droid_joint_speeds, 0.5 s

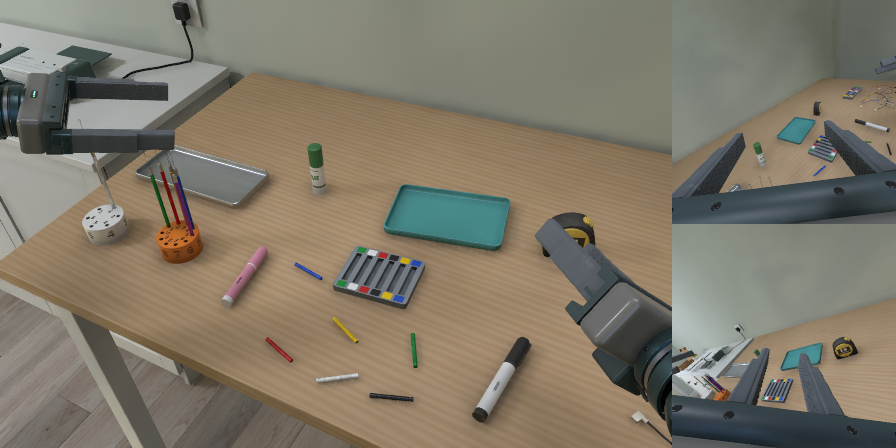R joints 18 49 -3 142 54 -56 -122, 574 -225 247, 80 56 -20, 33 -70 -63, 44. L joints 26 44 11 118 -91 71 -20, 617 310 273, 65 -72 -25, -75 -66 -2, 120. Torso joints 629. Camera 86 -250 672, 66 39 -64, 44 -89 -8

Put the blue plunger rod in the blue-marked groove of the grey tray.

[0.54, -0.52, -0.44, -0.33, -0.10, -0.71, 0.81, 0.81, 0.50, 0.01, -0.59, -0.18, -0.08, 0.39, -0.11, 0.06, 0.001]
